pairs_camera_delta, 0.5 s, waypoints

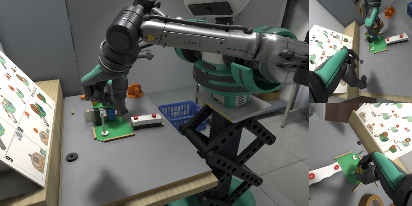R -134 -5 765, 2 90 43, -63 35 -70, 17, tips 14 32 124, 24 64 125, 5 64 125, -10 43 56, -22 42 51. L -104 17 491, 0 90 44, 67 33 -67, 37, tips 15 -11 113, 15 -83 114, 7 -44 74, -10 -40 66, -21 -39 60. Base. Camera 440, -1 -90 -43

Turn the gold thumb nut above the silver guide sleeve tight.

R: position x=-1 y=+1 z=-3 rotation rx=+0.8 ry=+51.1 rz=+25.1 grip=-15 thumb thumb_x=+4 thumb_y=+16 thumb_z=-5 index index_x=-1 index_y=-8 index_z=-2 middle middle_x=+1 middle_y=-7 middle_z=-2 ring ring_x=+0 ring_y=+0 ring_z=+0 little little_x=+0 little_y=+0 little_z=+0 | L: position x=+0 y=+0 z=+0 grip=-1 thumb thumb_x=-1 thumb_y=+0 thumb_z=+0 index index_x=+0 index_y=+0 index_z=+0 middle middle_x=+0 middle_y=+0 middle_z=+0 ring ring_x=+0 ring_y=+0 ring_z=+0 little little_x=+1 little_y=+0 little_z=+0 | base forward=+0 left=+0 turn_left=+0.0
